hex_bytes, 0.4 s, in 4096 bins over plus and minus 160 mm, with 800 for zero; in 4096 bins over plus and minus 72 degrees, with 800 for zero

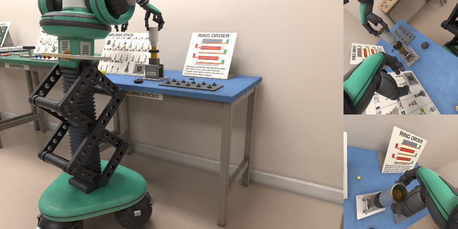R -102 4 1671, -1 100 0, 93 1 37, 47, tips 15 12 124, 24 75 125, 6 74 125, -10 43 56, -22 42 51. L -322 9 1818, 0 100 0, -79 0 61, 36, tips 15 -21 124, 24 -73 126, 6 -72 125, -10 -40 66, -21 -39 60. Base. Camera 1049, 0 30 95, 100 1 0

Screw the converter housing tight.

7F17F67F87F7806BB2A737E878480E80682C80A8008358128008008008008008008008008008008008009FE800800800800800800800800800800800800800800800800800800
